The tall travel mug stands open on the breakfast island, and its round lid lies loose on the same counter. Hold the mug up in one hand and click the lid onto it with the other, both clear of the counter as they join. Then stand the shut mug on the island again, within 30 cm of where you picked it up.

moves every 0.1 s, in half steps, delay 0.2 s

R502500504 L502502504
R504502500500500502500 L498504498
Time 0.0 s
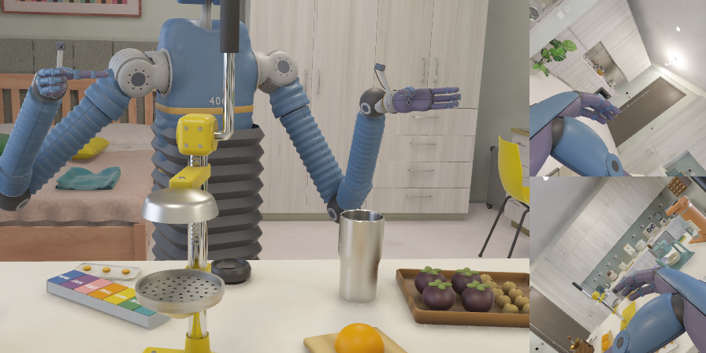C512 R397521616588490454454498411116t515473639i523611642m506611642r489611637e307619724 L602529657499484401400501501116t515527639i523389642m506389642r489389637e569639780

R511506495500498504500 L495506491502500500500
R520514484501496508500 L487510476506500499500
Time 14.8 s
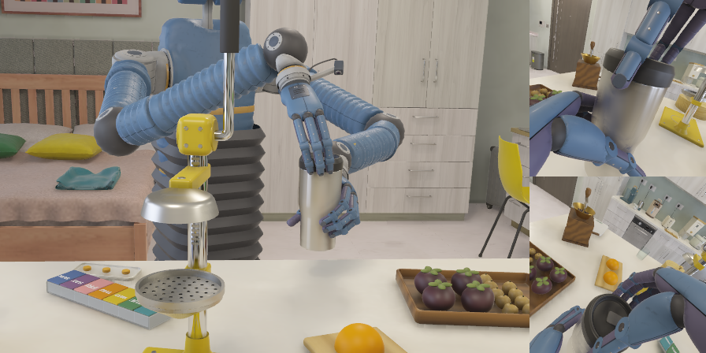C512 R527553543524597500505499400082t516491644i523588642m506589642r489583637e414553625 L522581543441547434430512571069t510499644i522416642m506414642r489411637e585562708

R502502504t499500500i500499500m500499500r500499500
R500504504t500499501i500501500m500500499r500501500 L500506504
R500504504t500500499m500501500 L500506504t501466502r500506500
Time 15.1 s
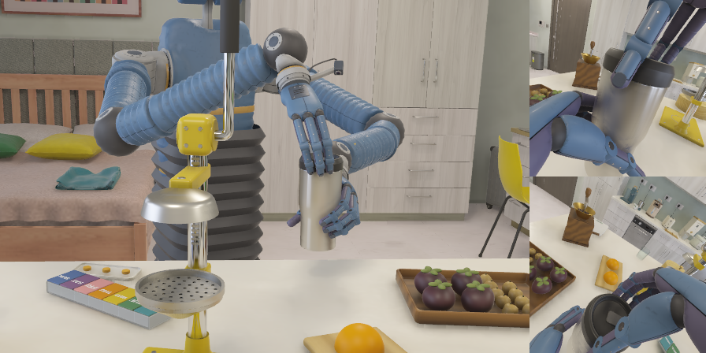C512 R527553543524597500505499400082t516491644i523588643m506589642r489583637e414554625 L522581543441547434430512571069t510499644i522416642m506414642r489411637e585562708

R500498504t500499498i500501500r500502500 L502506502
R502490504t500498498i500501500m500502500r500502500 L502508502
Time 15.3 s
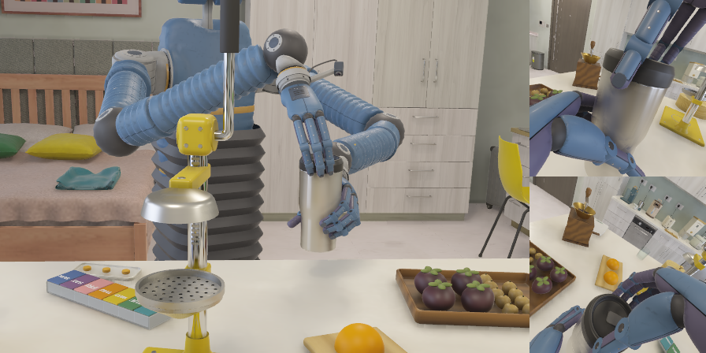C512 R526554543524597500505498400084t516490644i523589642m506589642r489583637e413554625 L522582543441548434430512571068t509498644i522416642m506414642r489411637e585563708

R494476503t500495499i500505500m500505500r500505500 L502520500
R482462502500500498500t500491499i500511500m500510500r500512500 L504536498
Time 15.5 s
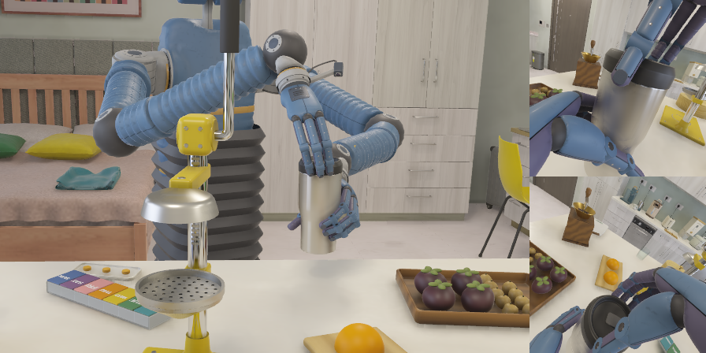C512 R526553543524597500505498400086t516489642i523589643m506590642r489584637e413553625 L522583542441548434430512571067t508497645i522416642m506414642r489411638e585563708

R462460499501500488500t500489498i500513500m500512500r500517500 L504548498498500500500e482524496
R442472497501500476500t500489497i500513500m500512500r500517500 L504554500498500502500e480530498
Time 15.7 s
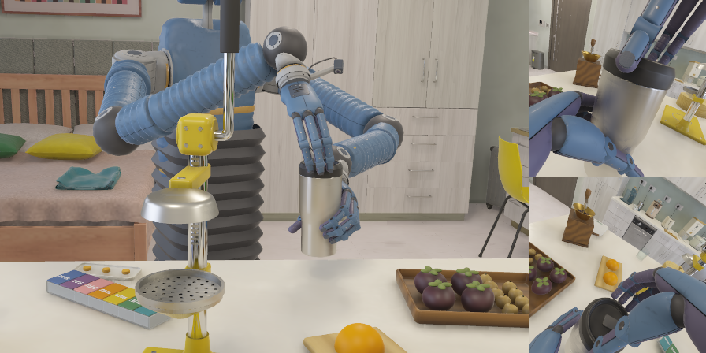C512 R525549543525597500505498400095t516485642i523595643m506595642r489590638e412552624 L522587542441548434430511571067t508497645i522416642m506414642r489411638e584566708

R426486495502500470500t500492498i500511500m500511500r500514500e427546505 L502552502e480530498
R420494496502500466500r500509500e422554509 L500538502e482522496
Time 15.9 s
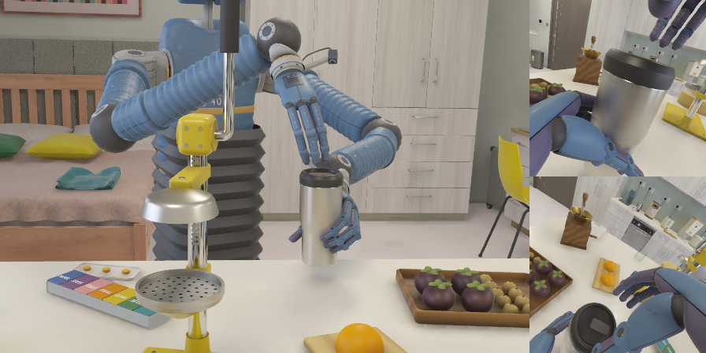C512 R521546543530596500505498400108t516479641i523602643m506602642r489599638e406554624 L523591542441547434430512571067t508497645i522416642m506414642r489411638e582569708

R422498497504500464500e422556513 L500526502e487512494
R424500497504500466500e425552517 L502516504t504469501i499523496e489506495
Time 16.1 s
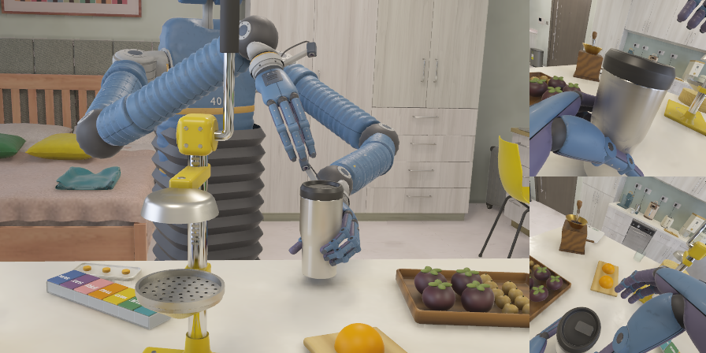C512 R512545542543590501505498400116t516474639i523610643m506610642r489610638e397560625 L523597541441547434430511571067t508497645i522416642m506414642r489411638e581572709

R432500498504500470500e437546519 L503508504e493500495
R444500499503500474500 Le493496493
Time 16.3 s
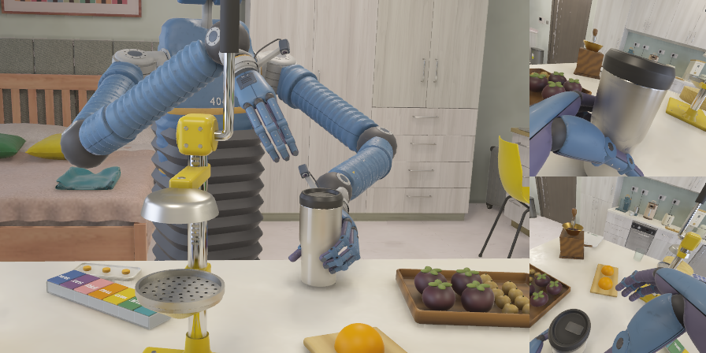C512 R506545541552585502504499400116t516474639i523611643m506611642r489611638e388566627 L523599541441546434430511571067t508497645i522416642m506414642r489411638e580574709

R460504499502500480500
R476502499499500488500
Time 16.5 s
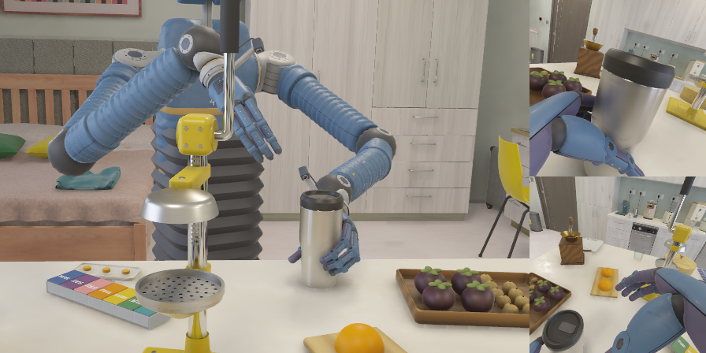C512 R500544541561580502504500400116t516473639i523611643m506611642r489611638e382570629 L523599542441546434430512571068t510498645i522416642m506414642r489411638e581574709

R488502501501500494500
hold
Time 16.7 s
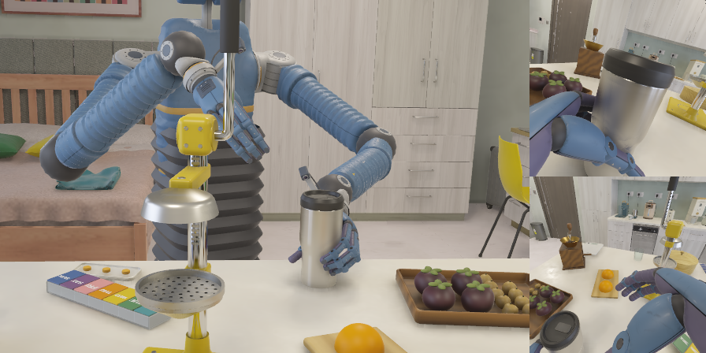C512 R496544541566575503504500400116t516473639i523611643m506611642r489611638e378572630 L523599542441546434430512571068t510498644i522416642m506414642r490411638e581574709

hold
hold
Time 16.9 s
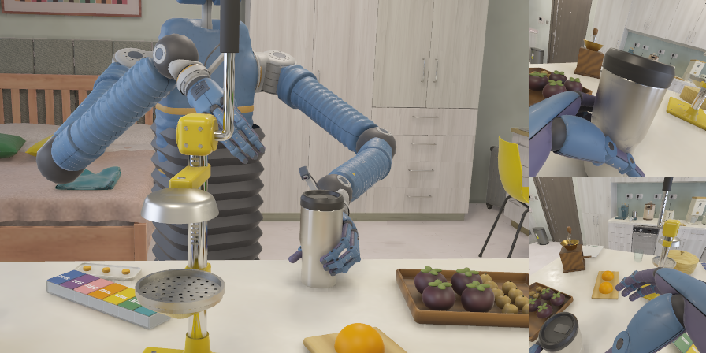C512 R495544541567574503504500400116t516473639i523611643m506611642r489611638e378573630 L523599542441546434430512571068t510498644i522416642m507414642r490411638e581574709

hold
hold
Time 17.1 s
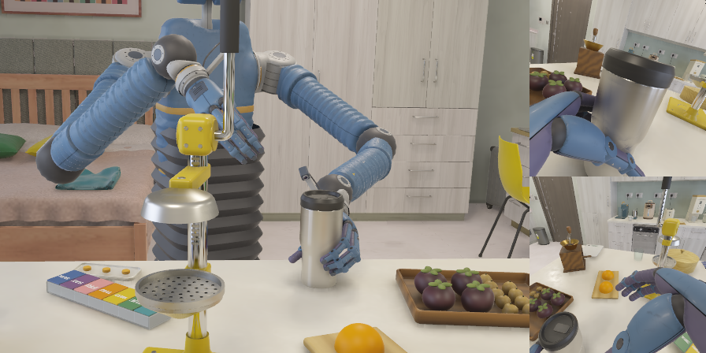C512 R495544541567574503504500400116t516473639i523611643m506611642r489611638e378573630 L523599542441546434430512571068t510498644i522416642m507414642r490411638e580574709

R503498504
L500504504
R504500502
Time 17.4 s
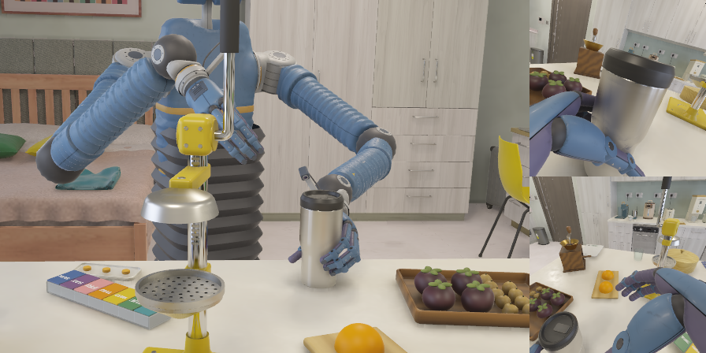C512 R495544541567574503504500400116t516473639i523611643m506611642r489611638e378572630 L523599542441547434430512571068t510498644i522416642m507414642r490411638e580574709

Lt501467501r501506499
L500504502
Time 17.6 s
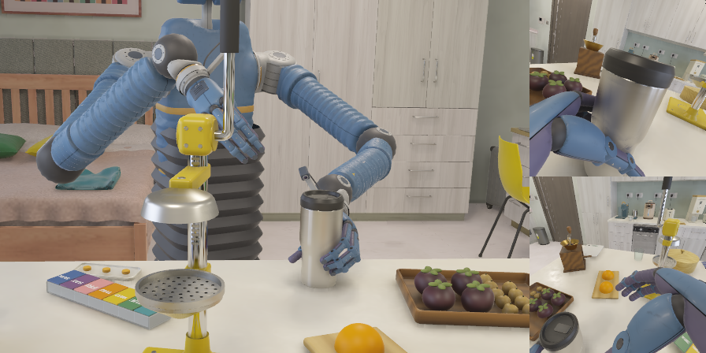C512 R495544541567574503504500400116t516473639i523611643m506611642r489611638e378572630 L523599542441547434430512571068t510498644i522416642m507414642r490411638e581574709

hold
hold
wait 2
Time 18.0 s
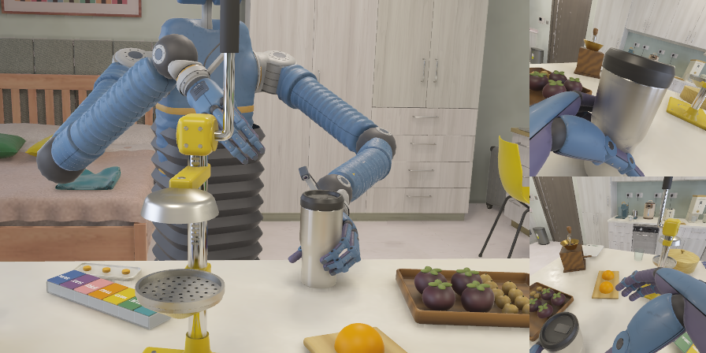C512 R495544541567574503504500400116t516473639i523611643m506611642r489611638e378572630 L523599541441547434430512571070t510499644i522416642m507414642r490411637e580574709

hold
L500506502t501483503i500512499m500507499r500503500
Lt501500500i500500501m500501500r500501500
L500508502t499502501i500499500m500499500r500499500
R502500504 L502510502
Lt499495500m500499500r500498500
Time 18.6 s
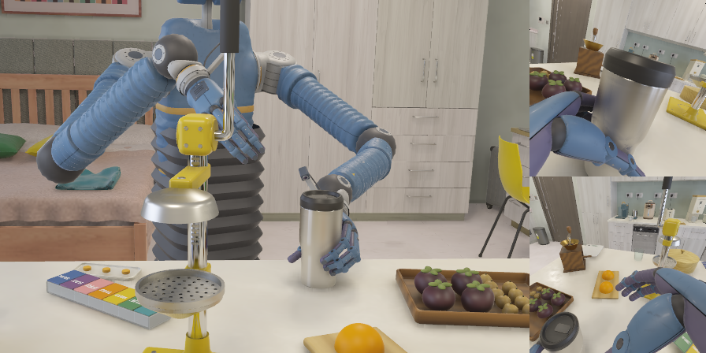C512 R495544541567574503504500400116t516473639i523611643m506611642r489611638e378572630 L523599541441547434430512571073t510502644i522414642m507413643r490410637e580574709

L502504504t500499498i500499500m500499500
L502502504t501504498i500495500m500495500r500495500
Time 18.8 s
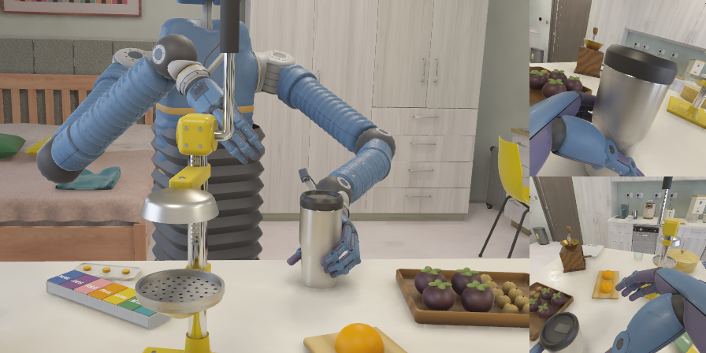C512 R495544541567574503504500400116t516473639i523611643m506611642r489611638e378572630 L523600541441547434430512571073t509501645i522414642m507413643r490409637e580574709

Lt503511499i500487500m499488500r500492500
L505502505t506518498i500482499m499485499r500490500
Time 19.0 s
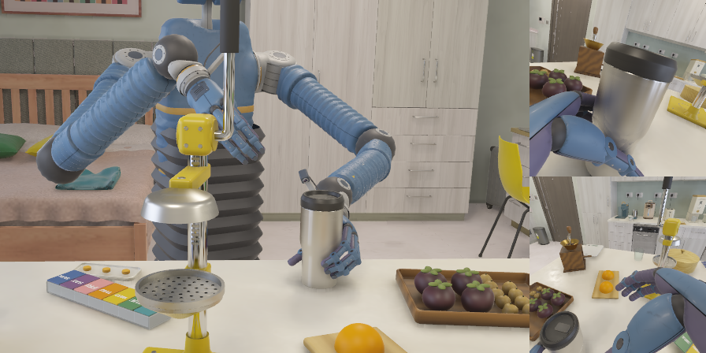C512 R495544541567574503504500400116t516473639i523611643m506611642r489611638e378572630 L523601541441547434430512571077t509503643i522412642m507410643r490407637e580575709

L513500510t504522496i501485500m499487500r499489500
L526496517i501490500m500490499r499489500
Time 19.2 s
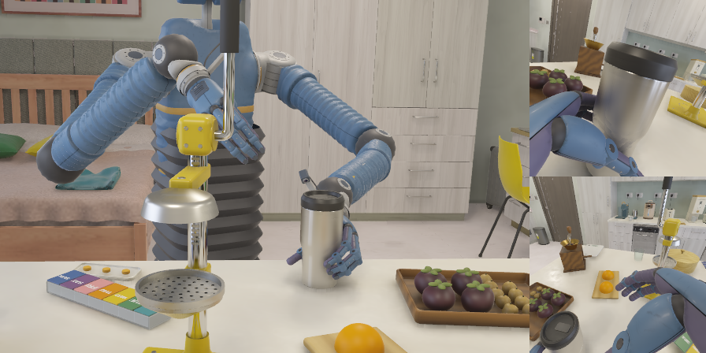C512 R495544541567574503504500400116t516473639i523611643m506611642r489611638e378572630 L523601541441547434430512571096t512512643i522400642m506400643r490401637e580575709

L537490525502500500500t501508498i500494501m500493500r500491500e531478514
L546478534506500497500i500497500r500495500e545452513
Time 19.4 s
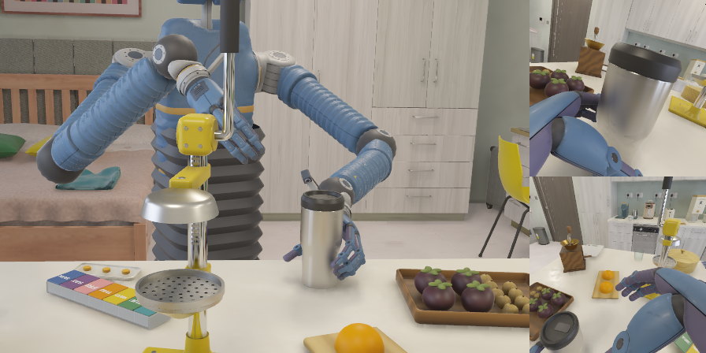C512 R495544541567574503504500400116t516473639i523611643m506611642r489611638e378572630 L527600543441547434430511571116t514526639i523391642m506392642r489392637e582575711

L552464540511498493500e555428515
L555446547515498492500
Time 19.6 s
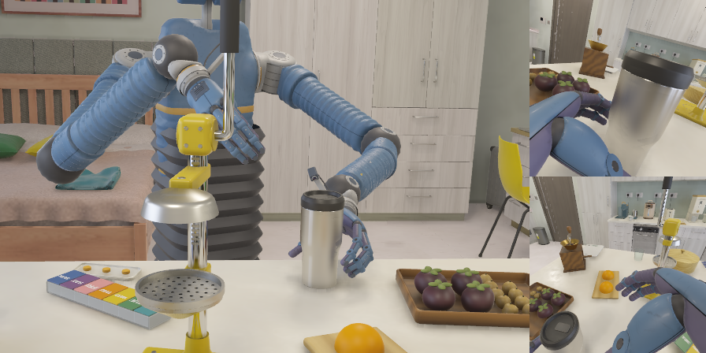C512 R495544541567574503504500400116t516473639i523611643m506611642r489611638e378572630 L532598547442549435430511571116t515527639i523389642m506390642r490389637e587571713

L555436549519500490500
L551434546519500490500
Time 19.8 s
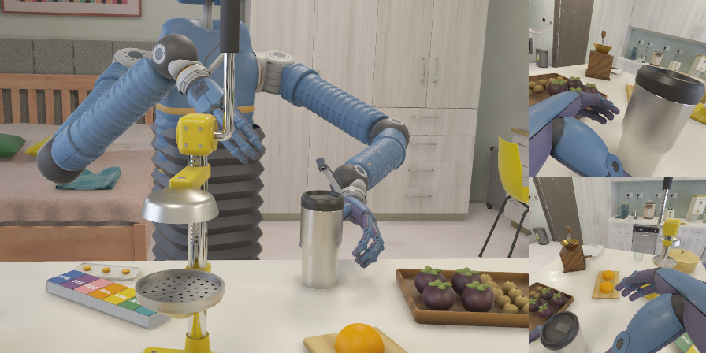C512 R495544541567574503504500400116t516473639i523611643m506611642r489611638e378572630 L536594550444553437430509570116t515527639i523389642m506389642r490389637e594563716

L543440541517500492500e539406515
L534454534515500494500
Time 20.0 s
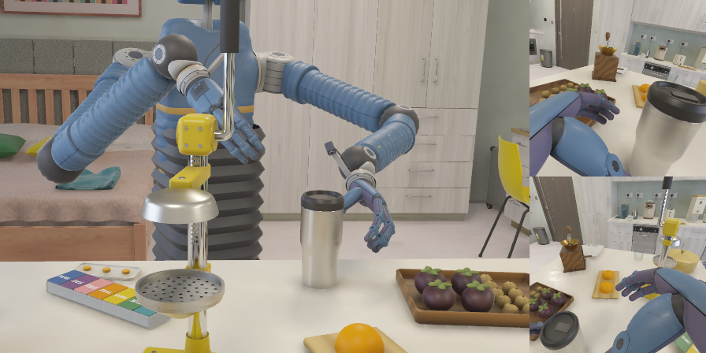C512 R495544541567574503504500400116t516473639i523611643m506611642r489611638e378572630 L543586556446561441430506571116t515527639i523389642m506389642r490389637e600553718

L527462527511500495500
L518474518508502497500
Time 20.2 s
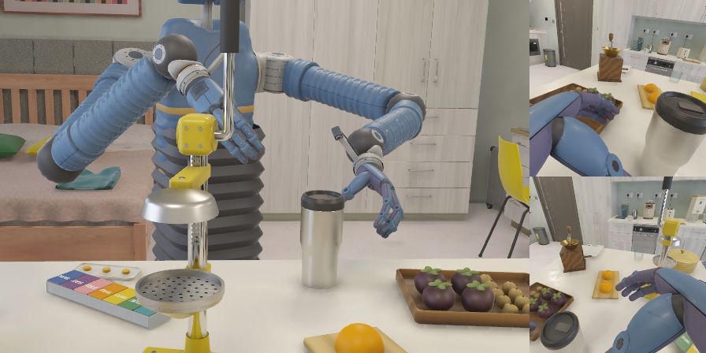C512 R495544541567574503504500400116t516473639i523611643m506611642r489611638e378573630 L546582559448563443429505571116t515527639i523389642m506389642r490389637e604545721

L512486514
L505492507502500498500
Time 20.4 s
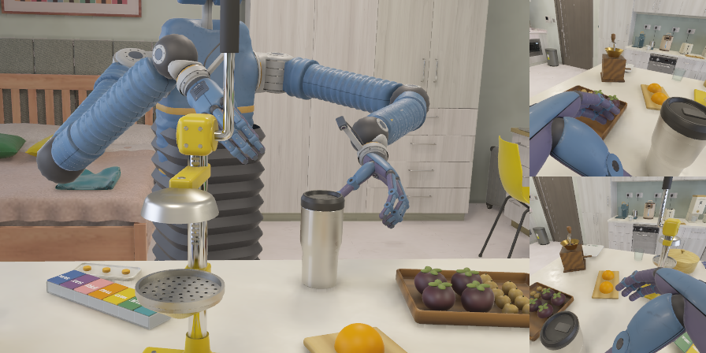C512 R495544541567574503504500400116t516473639i523611643m506611642r489611638e378573630 L548579561448566446430503571116t515527639i523389642m506389642r490389637e605541722

hold
hold
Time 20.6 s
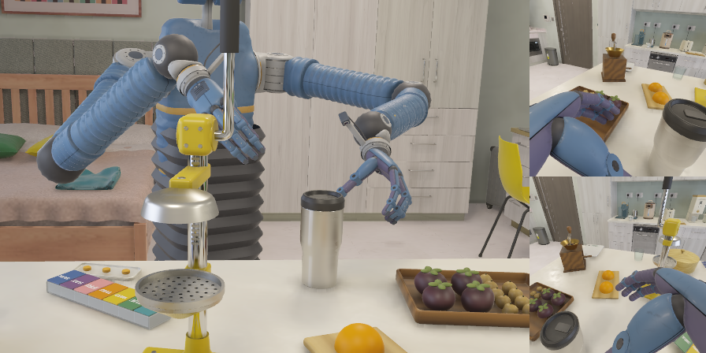C512 R495544541567574503504500400116t516473639i523611643m506611642r489611638e378572630 L549578562448567446430503571116t515527639i523389642m506389642r490389637e606540722

L502500504
L502500504
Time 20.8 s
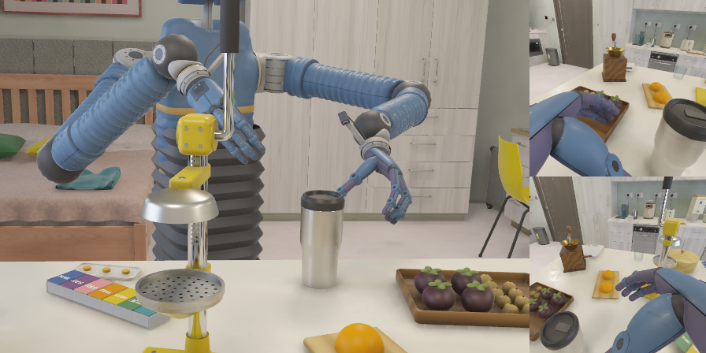C512 R495544541567574503504500400116t516473639i523611643m506611642r489611638e378572630 L548578562449567446430503571116t515527639i523389642m506389642r490389637e606540722

hold
hold
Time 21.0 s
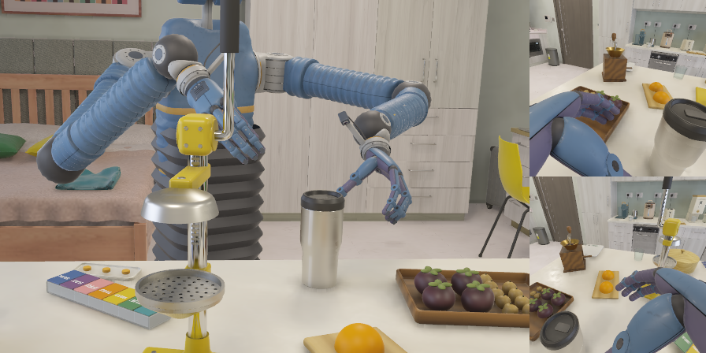C512 R495544541567574503504500400116t516473639i523611643m506611642r489611638e378572630 L549578562449567446430503571116t515527639i523389642m506389642r490389637e606540722

hold
hold
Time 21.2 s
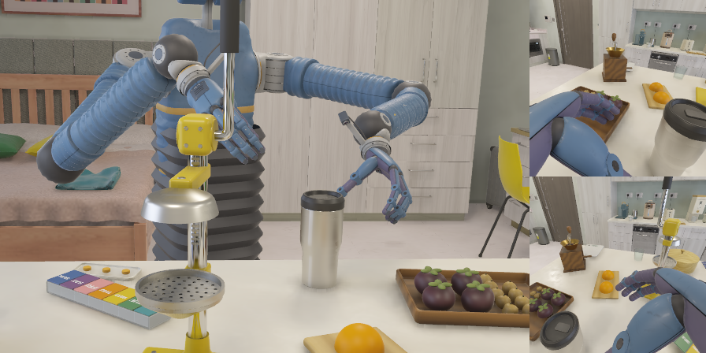C512 R495544541567574503504500400116t516473639i523611643m506611642r489611638e378572630 L549578562449567446430503571116t515527639i523389642m506389642r490389637e606540722

hold
hold
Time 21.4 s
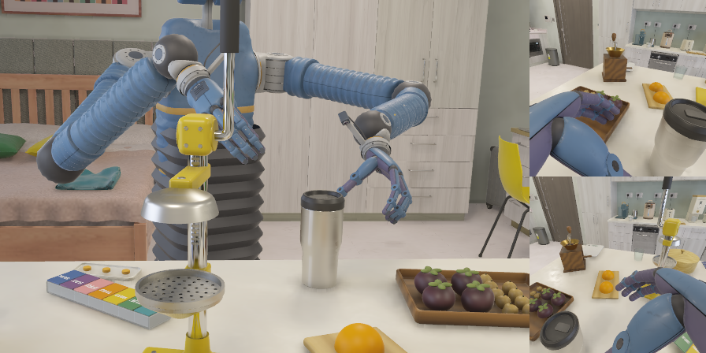C512 R495544541567574503504500400116t516473639i523611643m506611642r489611638e378572630 L549578562449567446430503571116t515527639i523389642m506389642r490389637e606540722

hold
hold
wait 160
done
